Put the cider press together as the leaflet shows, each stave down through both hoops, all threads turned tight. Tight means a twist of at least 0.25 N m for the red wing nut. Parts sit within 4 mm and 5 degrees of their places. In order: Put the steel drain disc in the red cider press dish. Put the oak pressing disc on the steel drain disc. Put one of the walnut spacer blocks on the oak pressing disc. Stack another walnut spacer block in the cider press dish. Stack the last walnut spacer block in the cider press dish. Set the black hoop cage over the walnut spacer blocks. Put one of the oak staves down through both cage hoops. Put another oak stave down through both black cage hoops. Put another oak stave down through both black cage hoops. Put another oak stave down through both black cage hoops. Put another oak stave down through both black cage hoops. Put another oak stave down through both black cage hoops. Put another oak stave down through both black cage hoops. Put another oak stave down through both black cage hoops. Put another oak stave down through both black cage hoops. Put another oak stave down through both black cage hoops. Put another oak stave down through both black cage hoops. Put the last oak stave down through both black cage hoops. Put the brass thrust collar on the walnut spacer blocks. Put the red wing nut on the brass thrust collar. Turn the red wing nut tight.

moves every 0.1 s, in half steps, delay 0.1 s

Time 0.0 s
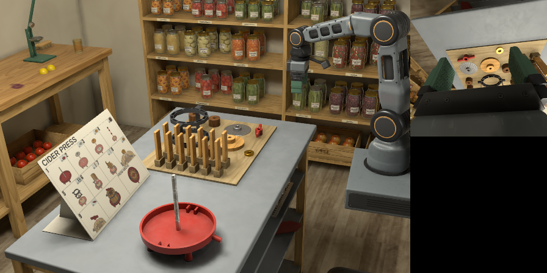C526 R581670701501600500466500406094e640601643

hold
R500494500
R500480500e500482500
R500464500e500464500
R500450500e500454500
R500448500e502456500
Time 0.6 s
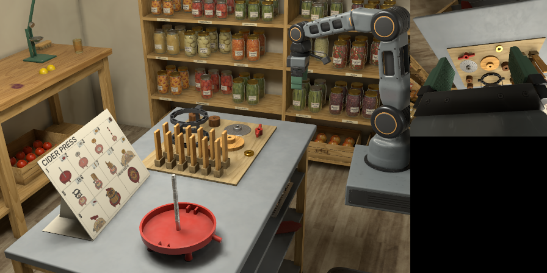C526 R581665701501600500465500406094e640597643

R500452500e500458500
R500460500e500458500
R500476500e498460502
hold
R500500500
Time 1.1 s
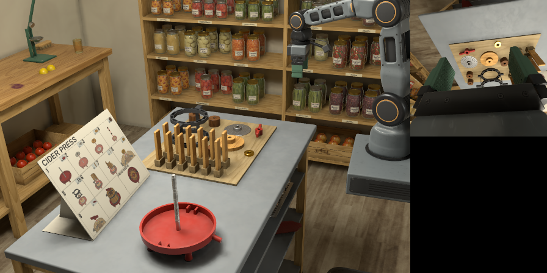C526 R581655701501600500465500406094e640586643

hold
hold
hold
B501500497
B504500486
B509500469
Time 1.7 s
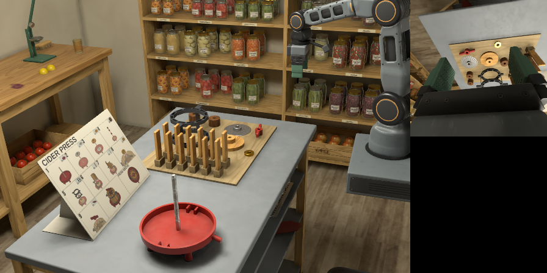C526 R581655701501600500465500406094e640585643

B514499451
R500500504 B518499438
B520499432
B522499429
B521499430
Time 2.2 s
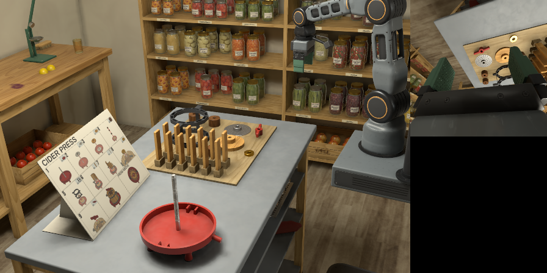C526 R588655717500600500450500413094e636585650

B519499436
B516499448
B511499464
R498500498 B506500481
B505500500
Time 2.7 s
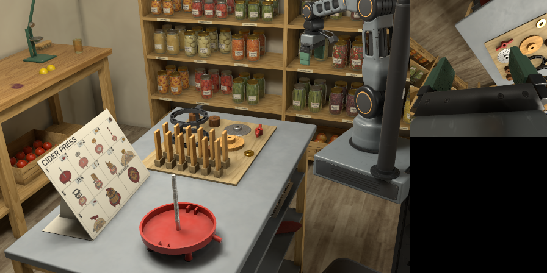C526 R600655735500600499433500426094e633585659

B510500520
B519501539
R494500500 B529501555
B534502564
B537502568
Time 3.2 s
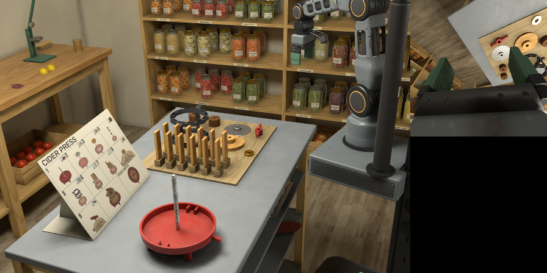C526 R586655735500600500439500421094e625585662

B534502565
B531502556
B523501542
R502500500 B513500522
hold
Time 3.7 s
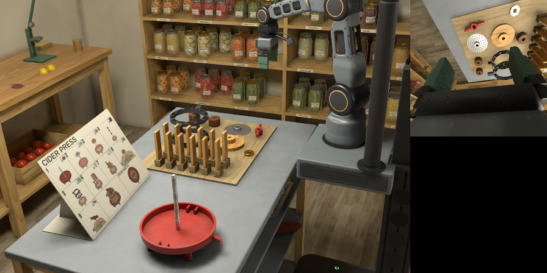C526 R553655729501600500458500409094e607585666

R504500502
hold
R500500500
hold
hold
